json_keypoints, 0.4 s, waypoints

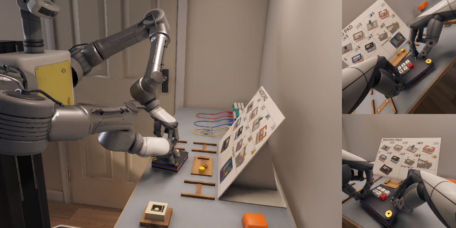R 552 -65 45, 16 58 -80, 97 7 24, 6, tips 17 40 134, 26 61 135, 7 63 135, -11 44 71. L 522 50 43, 0 1 -100, -97 25 1, 0, tips 17 -43 133, 26 -55 133, 3 -62 135, -11 -47 60. Base. Camera 708 -916 481, -16 94 -30, 98 18 2
{"right": {"points": [533.3, -134.0, 141.0, 539.6, -65.8, 41.6, 564.4, -64.0, 47.7], "thumb": [16.9, 40.2, 133.8], "index": [26.0, 61.5, 135.4], "middle": [6.9, 62.6, 135.2], "ring": [-10.7, 43.6, 71.0]}, "left": {"points": [522.6, 49.0, 162.9, 512.5, 52.7, 43.0, 531.9, 47.8, 42.9], "thumb": [17.5, -43.2, 132.8], "index": [25.9, -55.3, 133.5], "middle": [3.5, -62.3, 135.4], "ring": [-10.7, -47.0, 60.2]}, "base": [0.0, 0.0, 0.000]}

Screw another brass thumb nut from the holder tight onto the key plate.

{"right": {"points": [534.9, -133.4, 125.7, 528.8, -66.7, 23.2, 575.8, -63.3, 34.1], "thumb": [12.9, 19.2, 136.9], "index": [26.1, 61.7, 135.5], "middle": [6.8, 66.3, 137.4], "ring": [-10.6, 43.6, 71.1]}, "left": {"points": [524.5, 50.3, 161.6, 514.2, 53.4, 41.7, 533.6, 48.4, 41.6], "thumb": [19.7, -68.2, 121.0], "index": [23.8, -49.8, 131.0], "middle": [5.3, -46.9, 127.7]}}
